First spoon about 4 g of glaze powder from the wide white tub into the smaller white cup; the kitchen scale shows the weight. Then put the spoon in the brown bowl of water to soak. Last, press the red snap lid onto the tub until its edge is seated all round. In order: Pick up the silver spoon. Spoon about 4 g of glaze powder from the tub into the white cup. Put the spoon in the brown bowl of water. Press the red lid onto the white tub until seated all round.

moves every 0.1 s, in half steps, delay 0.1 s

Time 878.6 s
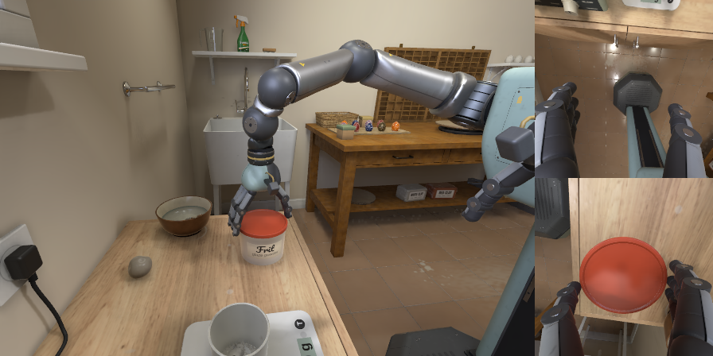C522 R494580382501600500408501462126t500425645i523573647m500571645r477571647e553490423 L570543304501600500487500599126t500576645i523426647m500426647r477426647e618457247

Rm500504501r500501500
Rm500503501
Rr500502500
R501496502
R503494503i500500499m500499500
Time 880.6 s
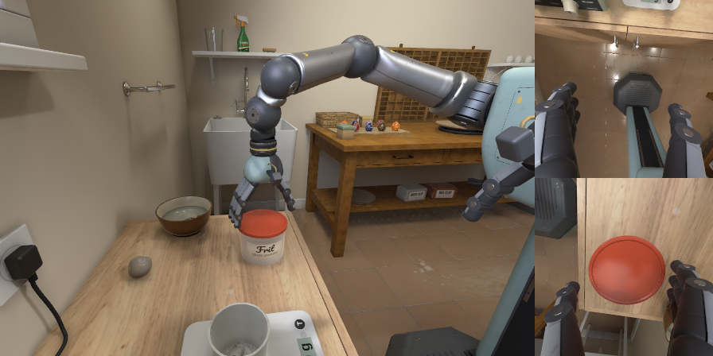C522 R495575383500600500408501462126t500425645i523573646m500573646r477574647e554487425 L570543304501600500487500599126t500576645i523426647m500426647r477426647e618457247

Rt500502500i500498500m500497500r500499499
R503500501t500506500i500494500m500494500r500495499
Rt500509500i500491500m500491500r500492499
R503502501t500511500i500489500m500490500r500490500
Rt500510500i500489500m500489500r500490500
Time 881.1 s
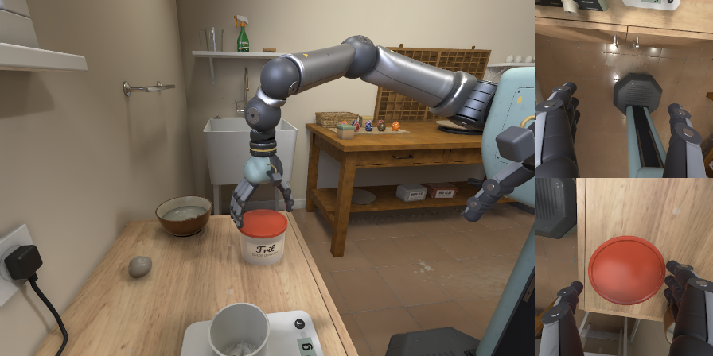C522 R495575383501600500408501462114t500433645i523564647m500564647r477565647e554487425 L570543304501600500487500599126t500576645i523426647m500426647r477426647e618457247

Rt500509500i500489500m500489500r500489500
R503500501t500507500i500495500m500495500r500489500
Rt500506500i500495500m500495500r500495500
R503502501t500506499i500497500m500496500r500496500
Rt500501500i500495500m500495500r500497500
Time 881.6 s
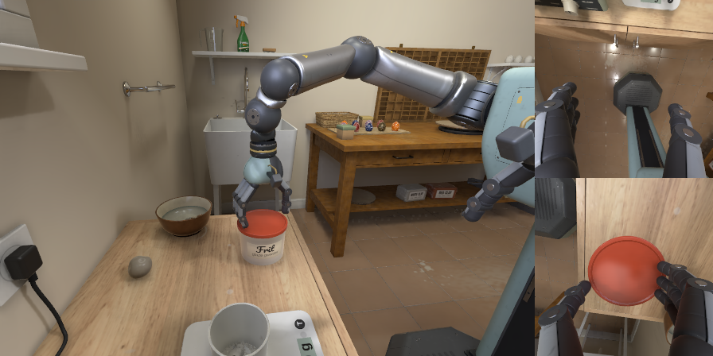C522 R495576383501600500408501462093t500443645i523554647m500554647r477554647e554487425 L570543304501600500487500599126t500576645i523426647m500426647r477426647e618457247

Rt500497499i500499500m500499500r500498500
R503502501t500499500i500499500m500499500
R503508501t500502500
R503514501t500512500i500495500m500495500r500495500
R503520501t500504500i500501500m500501500r500501500
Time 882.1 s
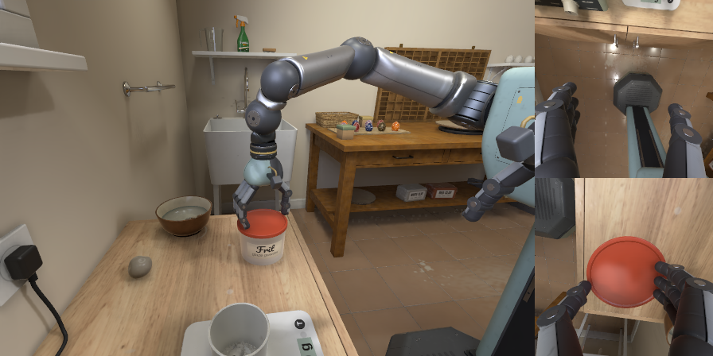C522 R495577383500600500408500462089t500444645i523551646m500551646r477551646e554488425 L570543304501600500487500599126t500576645i523426647m500426647r477426647e618457247

R503526501t500503500i500501500m500501500r500501500
R503532503
R503536503e495514487
R503542503i500502501
R503544503m500502501r500502501
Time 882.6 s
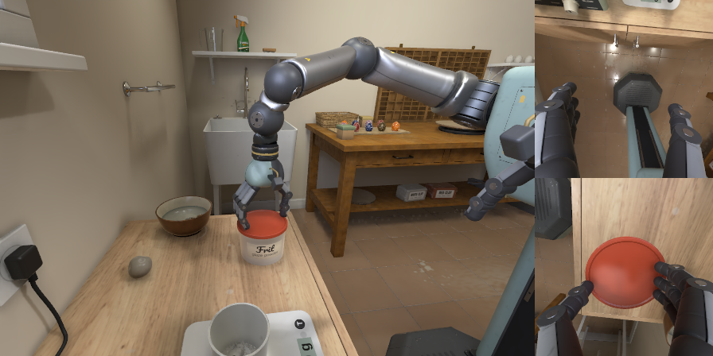C522 R495578383497600499408497462087t500446644i523551646m500551646r477551646e554488426 L571543304501600500487500599126t500576645i523426647m500426647r477426647e617457247

R503546503
R503544503t500502501
R504534505r500503501
R504522505i500503501m500503501
R503508503t500502501i500503501m500503501r500503501
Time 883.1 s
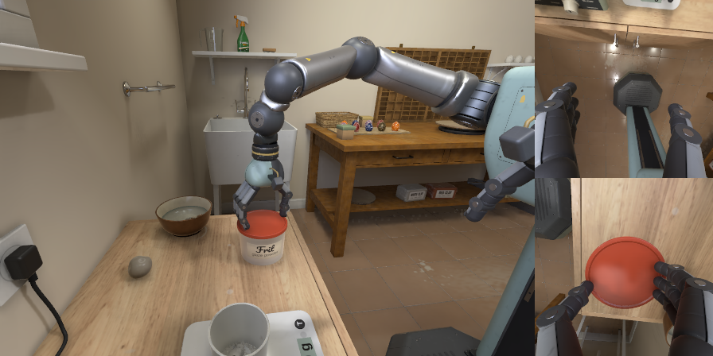C522 R495577383498600499408498462087t500446645i523551646m500551646r477551646e554488426 L571543304501600500487500599126t500576645i523426647m500426647r477426647e617457247

R503496503i500503501
R503488503i500503501m500503501r500503501
R505484502r500502500
R504486500t500499500i500499500m500499500r500499500
Ri500498499m500498499r500498499
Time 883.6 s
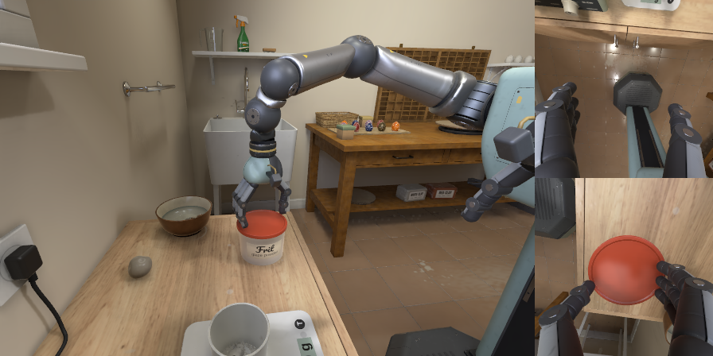C522 R495575383500600500408500462089t500448645i523554648m500554648r477554647e554486425 L570543304501600500487500599126t500576645i523426647m500426647r477426647e618457247

R503498501
Rm500499499
hold
hold
R503486501t500495500i500504500m500504500r500504500
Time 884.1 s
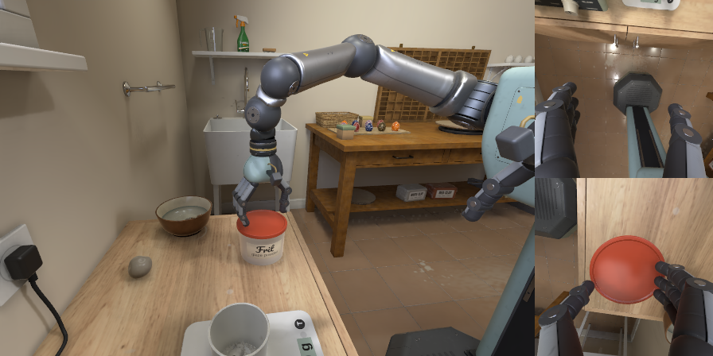C522 R495575383501600500408501462087t500447645i523552647m500552646r477552647e554486425 L570543304501600500487500599126t500576645i523426647m500426647r477426647e618457247

R503472501t500492500i500507500m500508500r500507500
R507452501t500489500i500510500m500511500r500510500e511470491
R514438503t500489500i500510500m500510500r500510500e520452492
R530424505m500507500e526444505
R544422506r500504500e531444517
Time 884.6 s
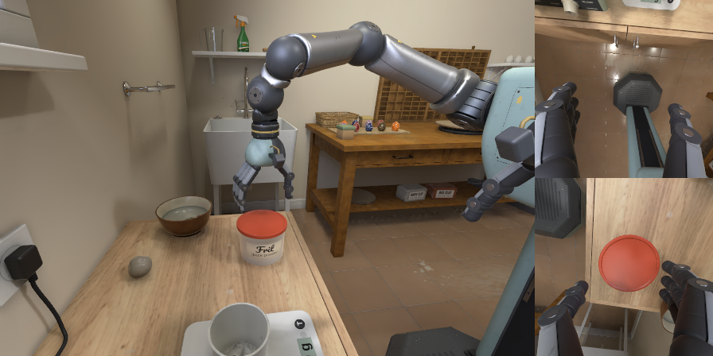C522 R498561383500600500408500462111t500435645i523564647m500564647r477564647e559476425 L570543304501600500487500599126t500576645i523426647m500426647r477426647e618457247

R546430507e531446517
R542444507e527458513
R528462506e520472507
R519476503e513482501
R510488502
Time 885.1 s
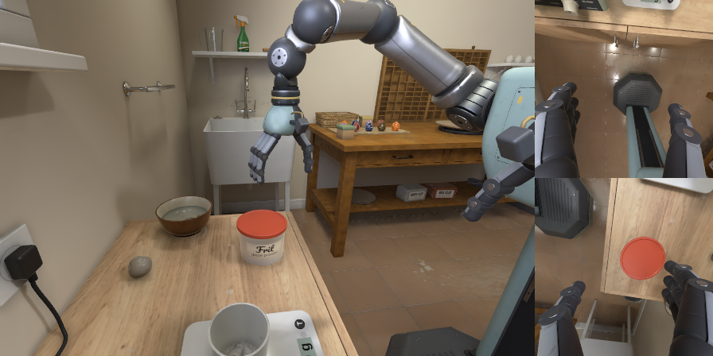C522 R507548384500600500408500461115t500433645i523565647m500566647r477565647e566465430 L570543304501600500487500599126t500576645i523426647m500426647r477426647e618457247

R504496500
hold
hold
hold
hold
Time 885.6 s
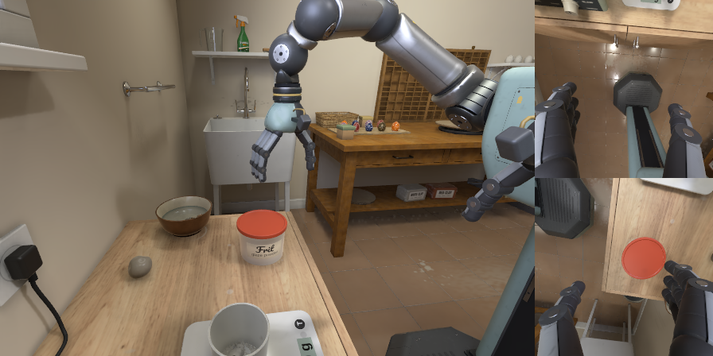C522 R507548384500600500408501462115t500433645i523565647m500566647r477565647e566465430 L570543304501600500487500599126t500576645i523426647m500426647r477426647e618457247

hold
hold
hold
hold
hold
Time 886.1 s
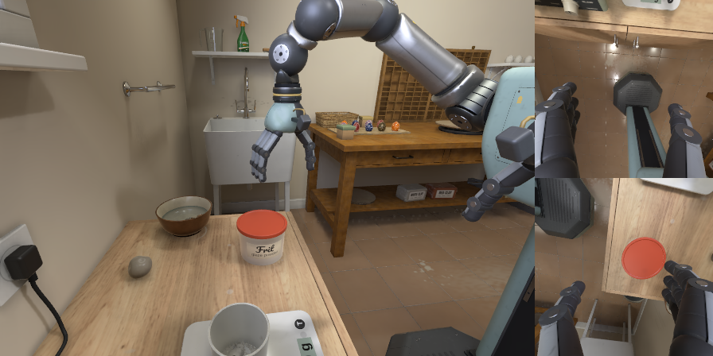C522 R507548384500600500408501462115t500433645i523565647m500566647r477565647e566465430 L570543304501600500487500599126t500576645i523426647m500426647r477426647e618457247

hold
hold
hold
hold
hold
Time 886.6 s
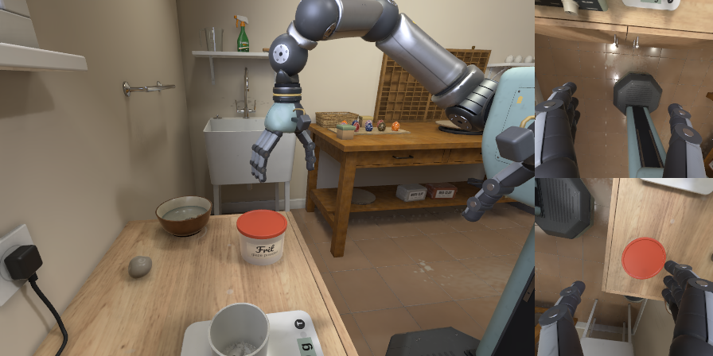C522 R507548384500600500408501462115t500433645i523565647m500566647r477565647e566465430 L570543304501600500487500599126t500576645i523426647m500426647r477426647e618457247

done
